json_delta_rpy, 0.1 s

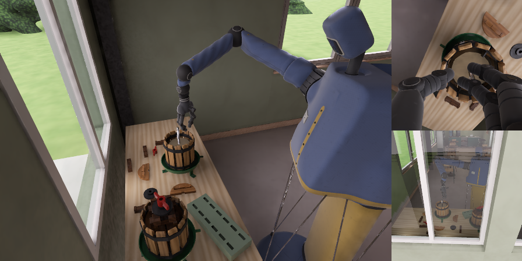R 763 -302 362, -3 -4 -100, 63 78 -5, 14, tips 0 -16 176, 15 29 178, -15 12 178. Base. Camera 471 882 1095, 17 -83 -54, -98 -18 -4

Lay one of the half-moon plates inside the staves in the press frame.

{"arm": {"position": {"x": -1.7, "y": 11.7, "z": 3.1}, "rotation": {"roll": 0.6, "pitch": 0.0, "yaw": 4.1}}}
